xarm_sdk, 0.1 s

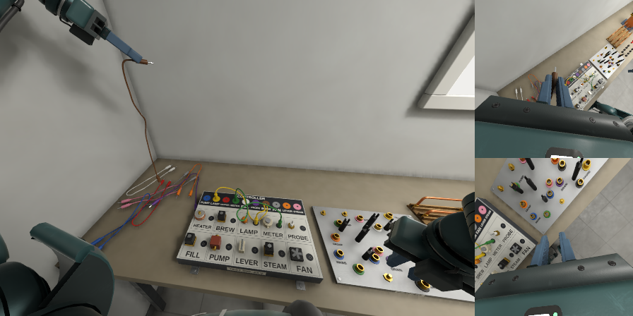R 350 -229 187, 24 -10 -97, -40 -92 -1, 22. L 489 455 520, 56 -43 -71, -61 -80 0, 11. Base. Head 20 34. Camera 112 30 536, 78 28 -56, 34 -94 0
right.set_servo_cartesian([349.5, -228.5, 186.7, -179.7, -15.0, -23.6])
right.set_gripper_position(168)
left.set_servo_cartesian([489.3, 454.9, 520.4, 180.0, -45.0, -37.3])
left.set_gripper_position(83)
base.move(0.0, 0.0, 0.0)
head.move(20.0, 34.4)

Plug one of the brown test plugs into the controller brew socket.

right.set_servo_cartesian([349.7, -228.7, 186.5, -179.7, -15.0, -23.6])
left.set_servo_cartesian([489.2, 454.9, 520.3, 180.0, -45.0, -37.3])
left.set_gripper_position(0)
head.move(19.8, 34.4)
